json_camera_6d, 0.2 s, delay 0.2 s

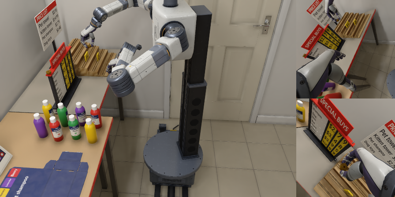R -398 -358 1828, 3 79 61, -98 14 -14, 20, tips 15 27 125, 24 62 126, 7 61 125, -10 40 59, -20 38 54. L -168 -145 1599, 2 79 61, 74 40 -54, 96, tips 15 12 123, 21 -106 124, 4 -106 125, -13 -107 122, -28 -104 102. Base. Camera 1855, -2 -79 -61
{"right": {"position": [-0.398, -0.358, 1.828], "rotation": [0.199, 0.595, -0.779, -0.980, 0.143, -0.141], "gripper": 0.020, "thumb": [0.015, 0.027, 0.125], "index": [0.024, 0.062, 0.126], "middle": [0.007, 0.061, 0.125], "ring": [-0.010, 0.040, 0.059], "little": [-0.020, 0.038, 0.054]}, "left": {"position": [-0.168, -0.145, 1.599], "rotation": [0.671, -0.461, 0.581, 0.741, 0.398, -0.540], "gripper": 0.096, "thumb": [0.015, 0.012, 0.123], "index": [0.021, -0.106, 0.124], "middle": [0.004, -0.106, 0.125], "ring": [-0.013, -0.107, 0.122], "little": [-0.028, -0.104, 0.102]}, "base": [0.000, 0.000, 0.000]}

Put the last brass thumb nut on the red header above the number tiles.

{"right": {"position": [-0.457, -0.385, 1.790], "rotation": [0.327, 0.573, -0.751, -0.945, 0.218, -0.245], "gripper": 0.005, "thumb": [0.016, 0.036, 0.123], "index": [0.023, 0.057, 0.124], "middle": [0.006, 0.057, 0.124], "ring": [-0.010, 0.040, 0.059], "little": [-0.020, 0.038, 0.054]}, "left": {"position": [-0.168, -0.145, 1.599], "rotation": [0.671, -0.462, 0.580, 0.741, 0.398, -0.540], "gripper": 0.096, "thumb": [0.015, 0.012, 0.123], "index": [0.021, -0.106, 0.124], "middle": [0.004, -0.106, 0.125], "ring": [-0.013, -0.107, 0.122], "little": [-0.028, -0.104, 0.102]}, "base": [0.000, 0.000, 0.000]}
